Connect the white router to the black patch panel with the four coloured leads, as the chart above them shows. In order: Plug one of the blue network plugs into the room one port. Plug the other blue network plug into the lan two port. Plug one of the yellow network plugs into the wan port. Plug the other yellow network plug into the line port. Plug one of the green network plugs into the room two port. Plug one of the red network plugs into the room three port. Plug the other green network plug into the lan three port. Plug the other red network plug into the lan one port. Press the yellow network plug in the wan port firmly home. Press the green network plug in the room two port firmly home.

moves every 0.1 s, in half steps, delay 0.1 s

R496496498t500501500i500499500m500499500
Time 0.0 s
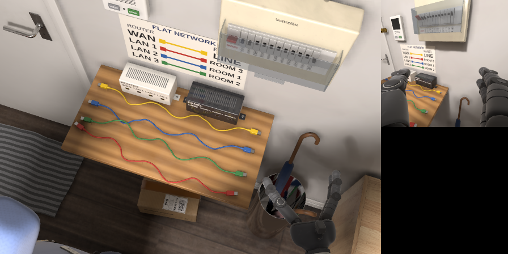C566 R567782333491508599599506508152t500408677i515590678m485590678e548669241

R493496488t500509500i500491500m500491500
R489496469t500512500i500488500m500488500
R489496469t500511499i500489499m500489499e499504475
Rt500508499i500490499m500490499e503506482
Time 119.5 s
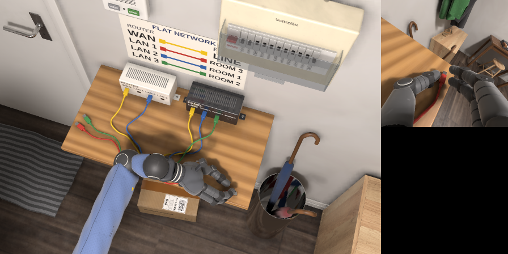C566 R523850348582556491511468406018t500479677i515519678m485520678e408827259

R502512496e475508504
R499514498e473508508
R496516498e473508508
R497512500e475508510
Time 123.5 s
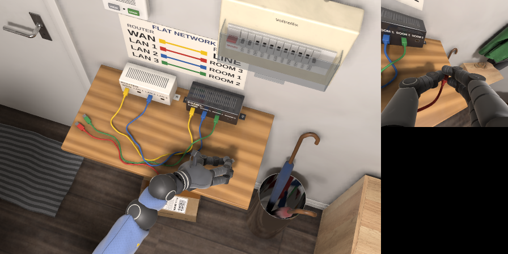C566 R520837365569555548572461442000t500489676i515502675m485517679e396829234

R496502541499462498500e544490504
R496502541498462501500e552486508
R497504542498462501500
R501506540497464500500
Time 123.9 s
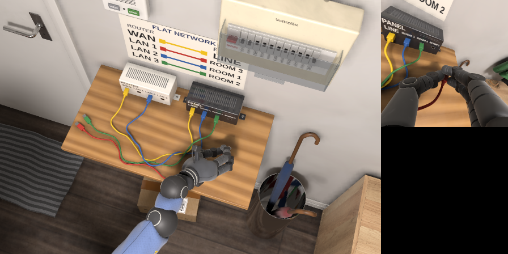C566 R519838377552555565585459467000t500488676i515502675m485517679e406826235

R501510540497464500500
R502512542497464500500
R504516545497466500500
R507520548498476501500
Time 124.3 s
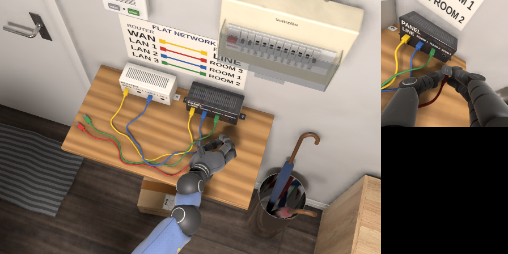C566 R520842385537556574590458487000t500488676i515502675m485517679e417822237

R508522549
R505520542500496500500t500508497i500499500m500486495
R502514526t500509496i500498499m500485494
R501506514t500508496i500499499m500486495
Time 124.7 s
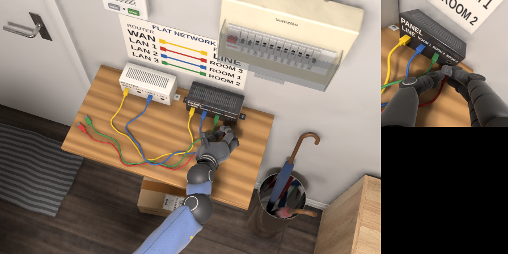C566 R522847396531557576591458495000t500488676i515502675m485516679e424820246

R501502504t500507497i500500499m500487496
Rt500503499i500503502m500490497
R499496498
Ri500502501
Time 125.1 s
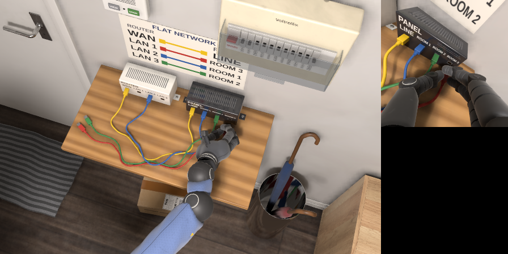C566 R522848397531557576591458495000t500487677i515504676m485516679e425820247

Rt500505498i500501500m500491497
hold
hold
hold
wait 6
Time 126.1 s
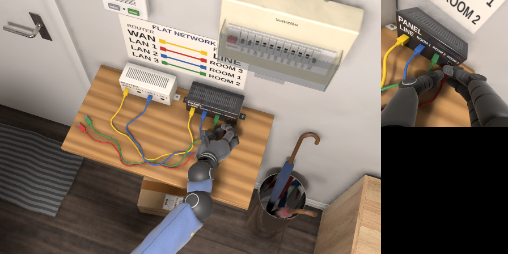C566 R522848397531557576591458495001t500487677i515505676m485516679e425820247

hold
hold
hold
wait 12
R503494508499498506500
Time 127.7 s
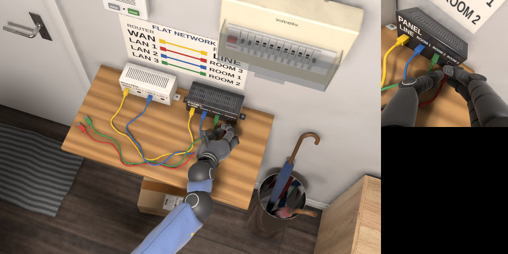C566 R522848397531557576591458495001t500487677i515505676m485516679e425820247

R508490517497496510500
R509490518498498507500t500506497
R505496514
R501494512t500505498m500492497
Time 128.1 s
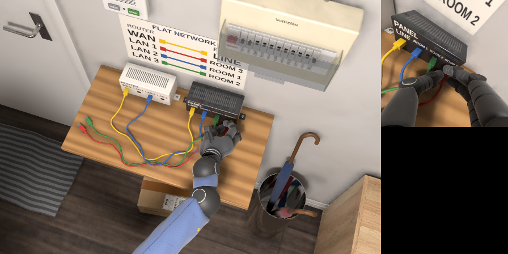C566 R523848400527559576592462496001t500487677i515505676m485516679e429818251

R501492507
R502496506
R502498506
R501496504
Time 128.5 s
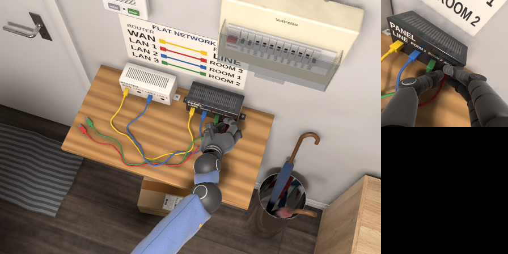C566 R524847402527559576593462496002t500486677i515505676m485516679e430818253

R498496501
Rt500507497i500499499m500491496
Rt500508497i500498499m500490496
Rt500512495i500496498m500488495
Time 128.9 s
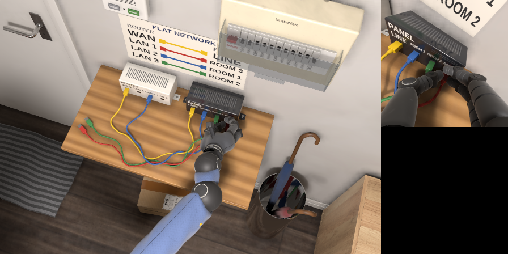C566 R524847403527559576593462496001t500486677i515505676m485515678e430818254

Rt500519491i500491496m500482493
Rt500526486i500486493m500476489
R500496503m500475488
R501496504503500500500i500489494m500474488
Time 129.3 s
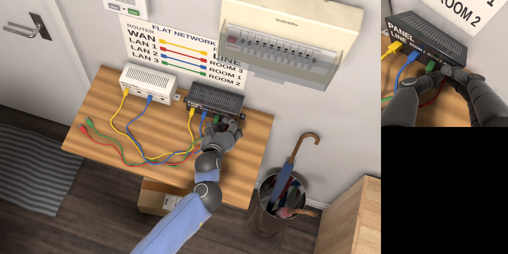C566 R524848403527559576593462496000t500488676i515500674m485516678e430818254

R502498509509500498500
R503502513514500495500
R504500515519500492500
R503500513522500493500
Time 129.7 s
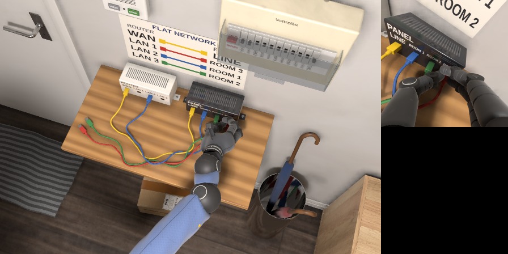C566 R525848404528555578592461494000t500489676i515499673m485515678e428819254

R503500513522500493500
R504500515519500492500
R502500516514500495500t500526486m500476490
R500498510
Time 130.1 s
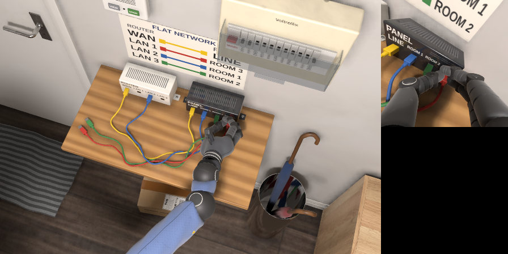C566 R525848405530543585590458489000t500489675i515499673m485515678e422822254

R497496500
R494496489
R494496489
R495496491
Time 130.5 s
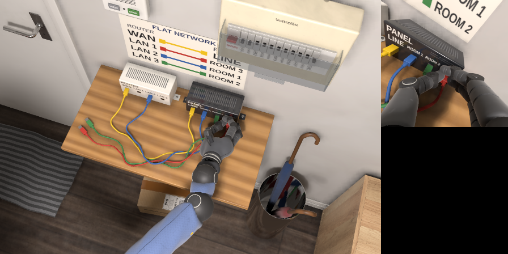C566 R525848405531540586590458488000t500489675i515499673m485516678e420822253

Rt500523487i500492496m500477490
Rt500524487m500476490
Rt500525486i500491495m500475489
R495496494t500518491i500497498m500481492
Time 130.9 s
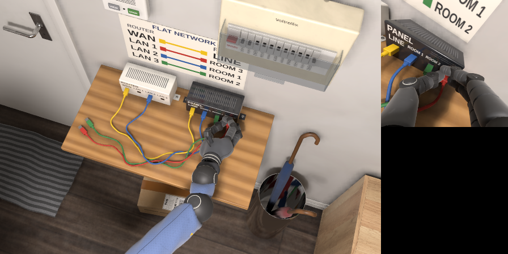C566 R525848405531540586590458488000t500489675i515499673m485516679e420822252

Rt500503497i500509502m500492496
Rt500493501i500517504m500500499
Rt500491501i500517504m500501499
R496496495t500492501
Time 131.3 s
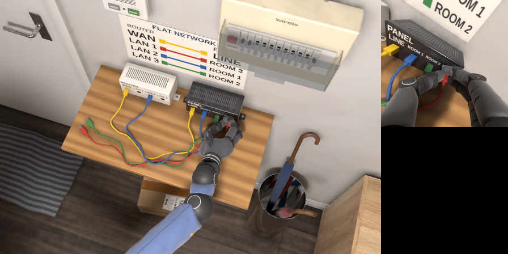C566 R525848404531540586590458488002t500487675i515506675m485517678e420822252

Rt500494501
Ri500503501
Ri500503501
Ri500504501
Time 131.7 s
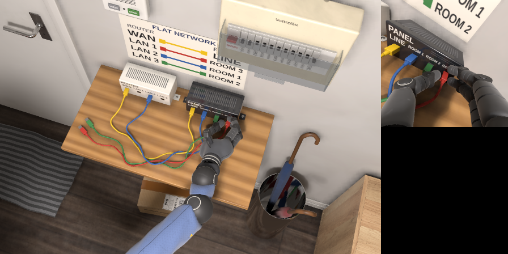C566 R525848404531540586590458488014t500480677i515516677m485518678e420823252

R498498501
Rt500499500i500504502
R497494500t500497500i500507502m500502500
R491480495
R479464489i500508502
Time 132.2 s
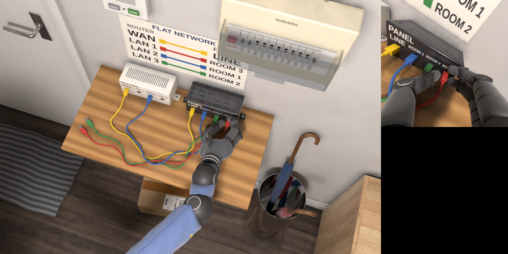C566 R525848404531540587590458488015t500479676i515516677m485518678e420823252

R454456483i500504501
R431454480t500501500i500499500
R414458483t500502500i500497499e456514466
R402468487i500497499
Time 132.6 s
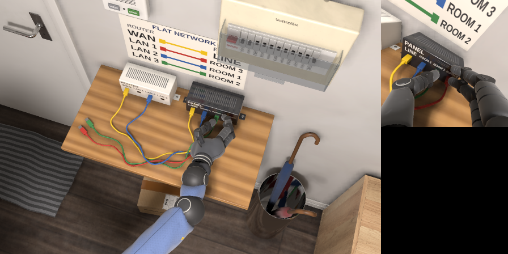C566 R515840401531540586590458488022t500477677i515523679m485519678e414825247

R399476490500488500500
R398482493498478501500
R400486494496472501500i500499500
R399490497494470502500
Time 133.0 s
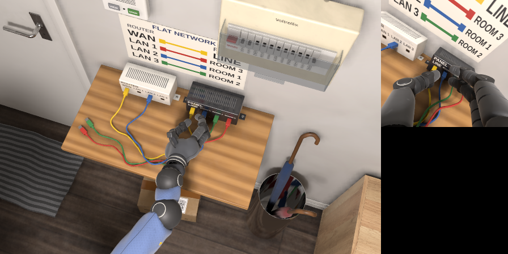C566 R493835399524541588590458495019t500479677i515520678m485520678e406827239

R399492497494468502500
R398496498494468502500
R396496500494468502500
R394500501492466503500
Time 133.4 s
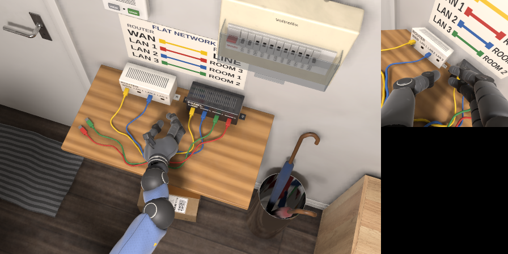C566 R471834398505545589590458516018t500479677i515520678m485520678e409824233

R398502503492466503500
R400506504492466503500
R398508506495468504500
R398508506495468504500
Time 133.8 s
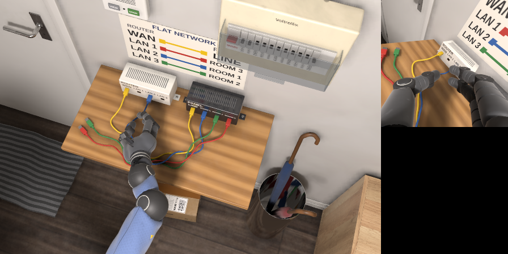C566 R447835399484550585584461539018t500479677i515520678m485520678e416822232

R396512507492466503500
R398516508492466503500e533492536
R402522510494468502500e525496542
R406528512493470501500e524496547
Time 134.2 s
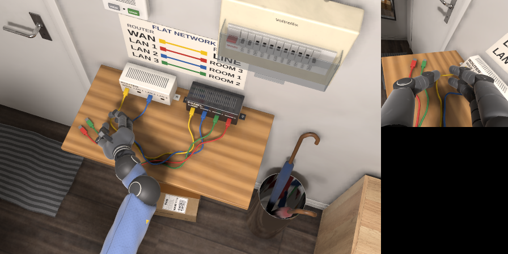C566 R424838401464553577573465559018t500479677i515520678m485520678e421820236

R421532516494472502500
R444534516494478502500
R467530513496486501500
R483522508
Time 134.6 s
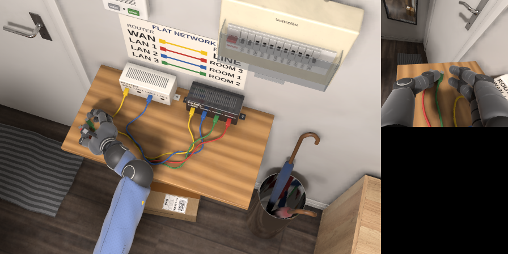C566 R407846404450556566561469573018t500479677i515520678m485520678e424820245

R495510504
hold
R499498498
hold
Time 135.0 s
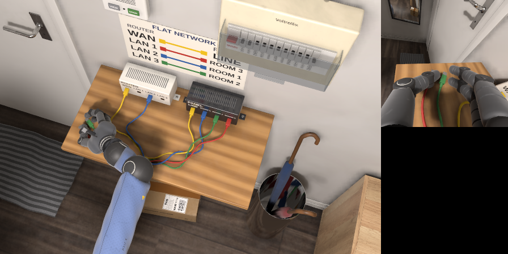C566 R405850405448556564559469575018t500479677i515520678m485520678e424820247

hold
hold
R499498498498496494500
R502496499496492488500
R507496499494490482500e558470516
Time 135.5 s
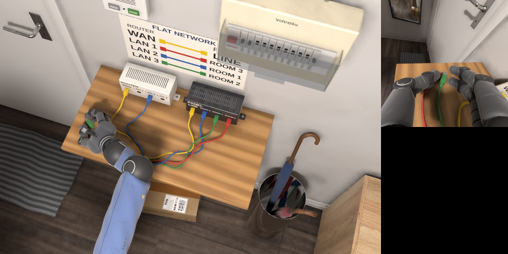C566 R405850405448557563557469576018t500479677i515520678m485520678e425820248

R509496498493490478500e582454515
R507494499493488478500e573456522
R504494499493488478500
R503494500494490482500e546470527
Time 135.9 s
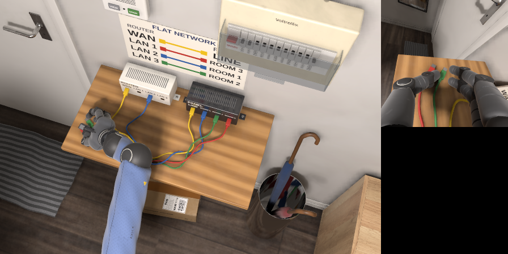C566 R408850405454569555545464582018t500479677i515520678m485520678e441811253

R502498499495492486500e548468516
R502510496e541470504
R500522497e519486495
R499522498
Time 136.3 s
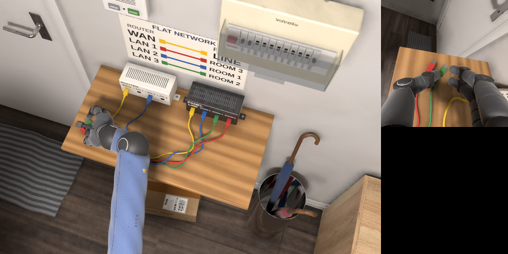C566 R408851405457575551538464585018t500479677i515520678m485520678e448806255

R496516498
R499506498
R502504499
R508502507
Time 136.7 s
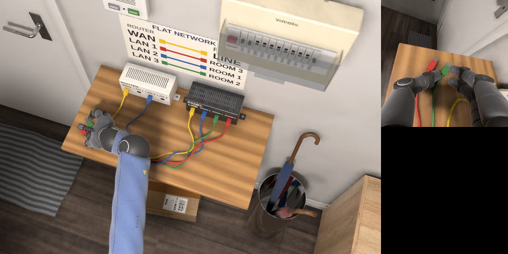C566 R408855405457574551538464585017t500481676i515520678m485520678e448806255

R515502513t500498501
R521502517t500497501
R521502517500500497500t500497502
R515502513t500496502
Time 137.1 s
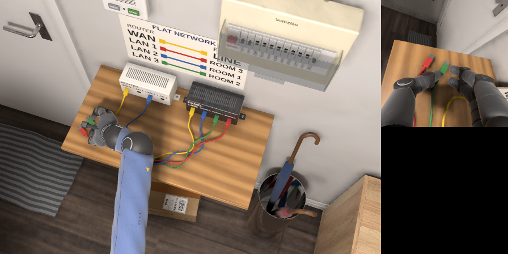C566 R412855408456574551538464585016t500481676i515520678m485520678e449805257

R509500508
R504486502
R500474500503502500500t500492501i500504500m500504500
R496470498505506509500t500493500i500506500m500506500
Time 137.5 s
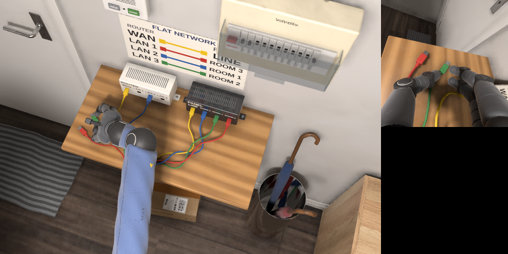C566 R414854410457575551538464585019t500478677i515520678m485520678e450804259

R494476495508510519500t500496499
R488486491508510524500
R483494491508512524500
R485498494509510521500
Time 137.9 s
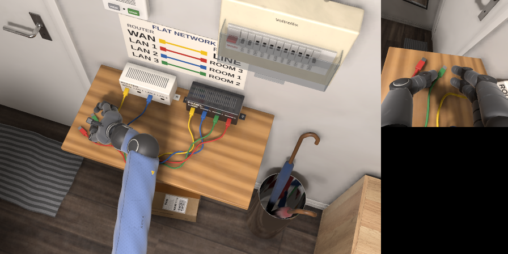C566 R412849409451566557549466580030t500473677i515525678m485525678e444808252

R488502494508508517500
R489502496507506512500
R492502496503504508500
R496498498501502504500
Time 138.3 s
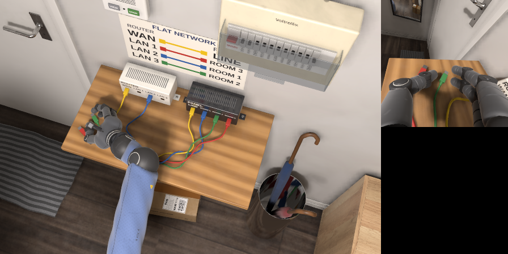C566 R410850409447557563556468576030t500473676i515526678m485525678e439812249

hold
hold
R495510506502514499500t500504500i500496500m500496500
R494522512502526499500t500505500i500495500m500495500
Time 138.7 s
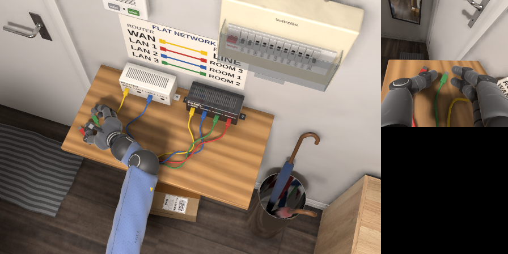C566 R410850409447556563558469576030t500473676i515526678m485525678e438812248

R492522506500520500500i500495500
R496516501i500498500m500498500
R499514498t500510496i500492497m500492497
R500510497t500504499i500497499m500497499
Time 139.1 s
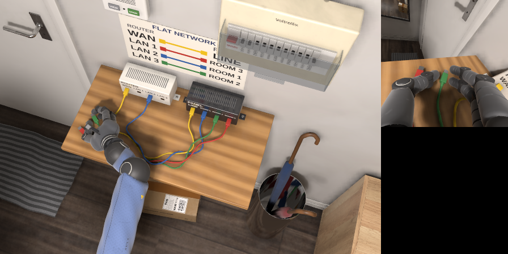C566 R409854411455556570567469568021t500477676i515521678m485521678e430817245

Rt500510497i500492498m500492498
Rt500499501i500500501m500500501
Rt500503500i500497500m500497500
Rt500501500i500499500
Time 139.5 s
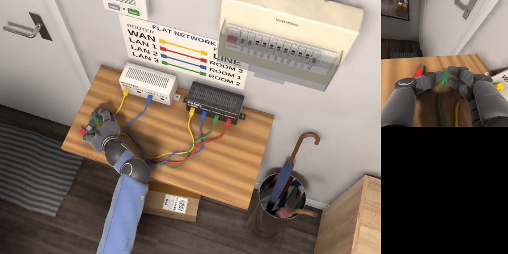C566 R410856411455556570567469568009t500484675i515515677m485517677e429817244

Ri500499499m500498499
Rt500505498i500497499m500494498
Rt500507497i500496498m500493497
R498488497t500508497i500494498m500491497
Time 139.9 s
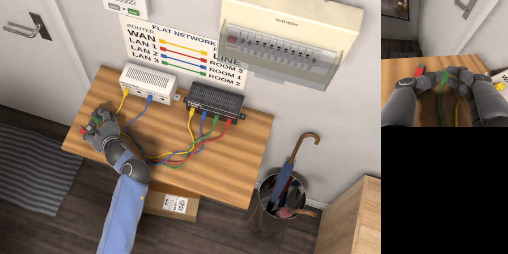C566 R410856411455556570567469568007t500485674i515513676m485517677e429817244

R498474497500502500500m500490497
R496460495500514500500t500504499i500498500m500491498
R492454493500524500500t500500501i500503502m500494499e458516472
R494466495502518499500
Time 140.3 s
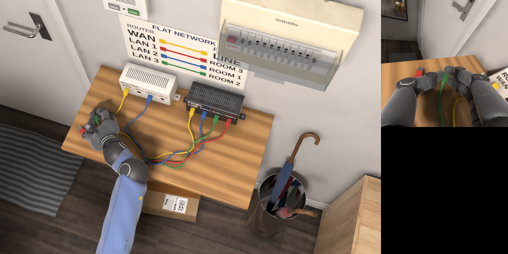C566 R410852410458556572570469565002t500487674i515508674m485516677e428818242

Rt500502499i500502501
R499498498t500502499i500502501m500496499
Rt500503499i500500501m500495498
hold
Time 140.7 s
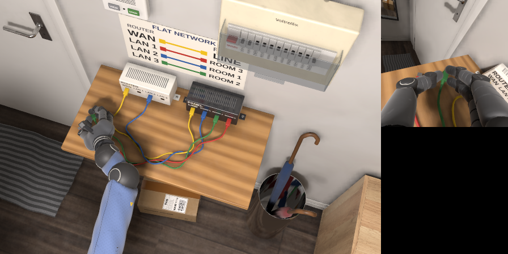C566 R409848410465556575574468559005t500486675i515511676m485516678e424819240

Ri500499500
R500484497500506500500
R506462501499514498500
R523446500499522496500m500495499
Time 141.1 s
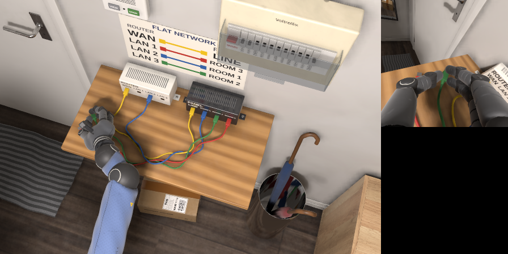C566 R410847410466556576576468557005t500486675i515511677m485516678e423819239

R548438496501532494500
R567444491501536494500t500504499m500494498
R577458488499538493500t500505498i500498499m500493497
R584476488499538493500t500507498i500497499m500492497
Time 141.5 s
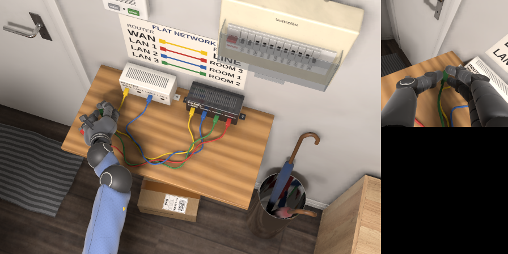C566 R422834409488557581586466537005t500486675i515511677m485516678e419821235

R588490490501538492500t500508497i500496499m500491497
R588502493501538492500t500509496i500496498m500490496
R587514498499538493500t500509496m500488495
R585528505499536493500
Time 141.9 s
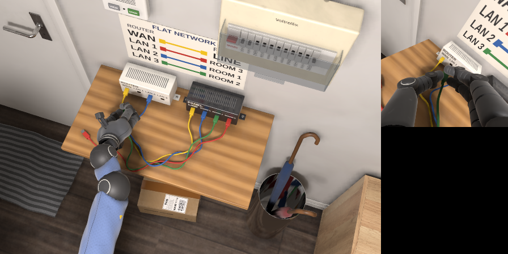C566 R440833408510557581591462516002t500487675i515507675m485516678e413823234

R579542514499532493500i500498499m500487495
R566548523501524494500t500509497i500498500
R546546527
R528538524e510502523
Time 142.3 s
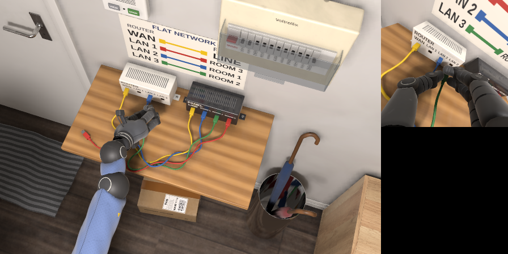C566 R458841411529557577591459496000t500488675i515505674m485516678e405827239

R513524517500502497500e511500517
R505514509
R500506503t500507497i500501500
R498500501t500503499i500504502m500491497
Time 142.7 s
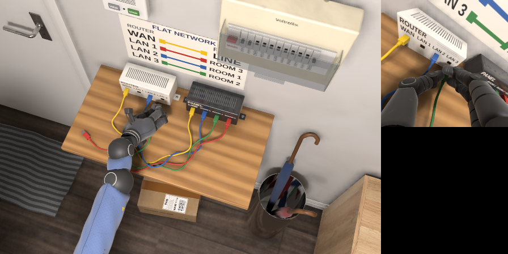C566 R463848416531557576591458495000t500488675i515504674m485516678e406827242

Rt500501499i500505502m500492497
Rt500502499
hold
Rm500493498
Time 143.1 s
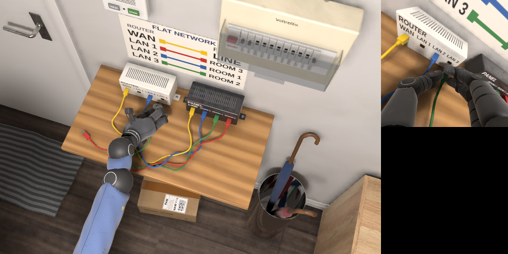C566 R463848416531557576590458494004t500486676i515508676m485515678e406827243

hold
hold
hold
hold
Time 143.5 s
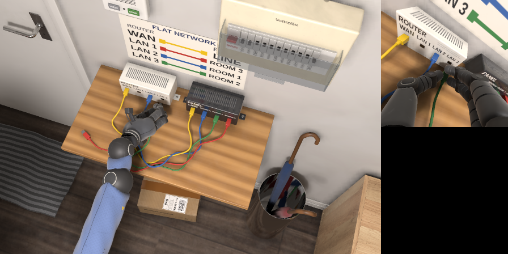C566 R463848416531557576590458494004t500486676i515509676m485515678e406827243

hold
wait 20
R500492510494500502500
R503490518488500501500
R506492518491500502500t500505498
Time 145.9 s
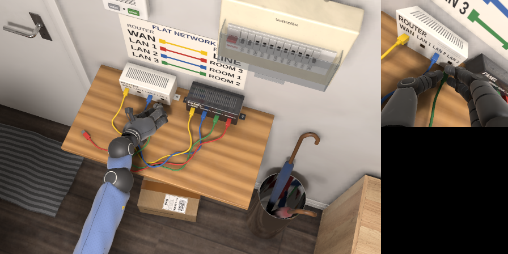C566 R463848417531558575591458495004t500486676i515509676m485515678e407827244

R504496515t500504498
R501496512
R501494507t500504499
R501494507
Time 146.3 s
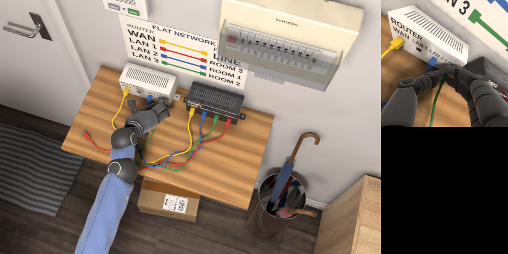C566 R464848421530561573591459497004t500486676i515509676m485515678e409827251

R501496507
hold
hold
Rt500505498
